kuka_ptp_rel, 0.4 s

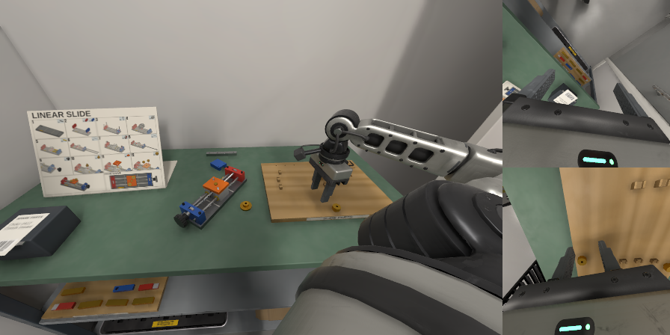R joints 108 116 -105 127 -95 96 -48, 231 -459 90, 1 0 -100, 86 -50 1, 45. L joints -35 134 53 96 125 -94 38, 420 262 301, 0 0 -100, 0 100 0, 110. Torso joints 435. Base. Head -43 36. Camera 104 -60 444, 59 -55 -59, -68 -73 0

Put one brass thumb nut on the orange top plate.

R: PTP_REL {A1 -0.95, A2 10.36, A3 0.12, A4 -1.65, A5 -3.16, A6 -0.42, A7 -3.73}
L: PTP_REL {A1 -0.10, A2 0.04, A3 -0.02, A4 -0.05, A5 -0.03, A6 0.06, A7 -0.03}
